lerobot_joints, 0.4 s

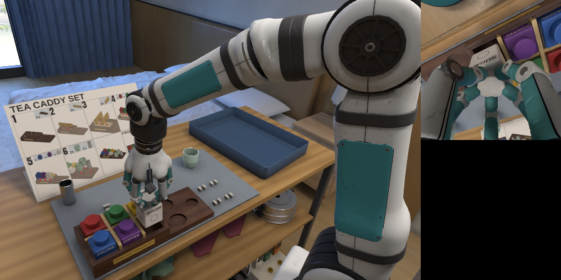R joints -2 5 118 -1 53 8, 503 10 156, 5 -2 -100, 99 -9 5, 28, tips 0 -21 146, 20 -7 146, 13 18 146, -13 19 146, -21 -6 146. Torso joints 605. Camera 89 378 651, 48 -72 -51, -80 -59 8
{"j1.pos": -1.7, "j2.pos": 5.3, "j3.pos": 118.4, "j4.pos": -1.1, "j5.pos": 53.4, "j6.pos": 7.5, "grip.pos": 17, "thumb_x.pos": 0.0, "thumb_y.pos": -20.6, "thumb_z.pos": 145.7, "index_x.pos": 20.2, "index_y.pos": -6.6, "index_z.pos": 146.4, "middle_x.pos": 13.3, "middle_y.pos": 18.0, "middle_z.pos": 145.9, "ring_x.pos": -12.7, "ring_y.pos": 18.6, "ring_z.pos": 145.8, "little_x.pos": -20.5, "little_y.pos": -6.2, "little_z.pos": 145.6, "t1.pos": 604.5}

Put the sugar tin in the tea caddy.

{"j1.pos": -1.5, "j2.pos": 7.1, "j3.pos": 119.1, "j4.pos": -0.9, "j5.pos": 51.3, "j6.pos": 7.6, "grip.pos": 8, "thumb_x.pos": 0.0, "thumb_y.pos": 8.5, "thumb_z.pos": 126.6, "index_x.pos": -19.3, "index_y.pos": 6.2, "index_z.pos": 112.8, "middle_x.pos": -10.1, "middle_y.pos": -15.7, "middle_z.pos": 112.9, "ring_x.pos": 11.8, "ring_y.pos": -14.6, "ring_z.pos": 112.9, "little_x.pos": 16.8, "little_y.pos": 5.3, "little_z.pos": 114.3, "t1.pos": 604.5}
